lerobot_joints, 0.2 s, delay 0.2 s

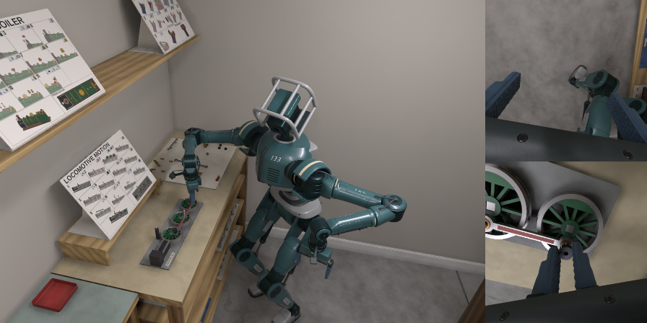R joints 78 47 -76 113 -95 98 -99, 416 -180 70, 0 0 -100, -28 -96 0, 16. L joints 90 122 -100 141 -98 84 -135, 189 420 33, 0 0 -100, 42 -91 0, 110. Torso joints 354. Base. Camera 936 1023 1107, -47 -70 -54, -84 54 2
{"right_j1.pos": 78.4, "right_j2.pos": 46.6, "right_j3.pos": -76.2, "right_j4.pos": 113.3, "right_j5.pos": -95.3, "right_j6.pos": 98.1, "right_j7.pos": -98.6, "right_grip.pos": 15, "left_j1.pos": 90.3, "left_j2.pos": 122.2, "left_j3.pos": -99.9, "left_j4.pos": 141.5, "left_j5.pos": -97.6, "left_j6.pos": 84.1, "left_j7.pos": -135.3, "left_grip.pos": 100, "t1.pos": 353.7, "forward.pos": 0.0, "left.pos": 0.0, "turn_left.pos": 0.0}

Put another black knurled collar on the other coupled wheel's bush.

{"right_j1.pos": 77.7, "right_j2.pos": 46.6, "right_j3.pos": -76.8, "right_j4.pos": 113.3, "right_j5.pos": -96.2, "right_j6.pos": 97.3, "right_j7.pos": -98.6, "right_grip.pos": 6, "left_j1.pos": 90.3, "left_j2.pos": 122.2, "left_j3.pos": -99.9, "left_j4.pos": 141.4, "left_j5.pos": -97.6, "left_j6.pos": 84.1, "left_j7.pos": -135.3, "left_grip.pos": 100, "t1.pos": 353.7, "forward.pos": 0.0, "left.pos": 0.0, "turn_left.pos": 0.0}
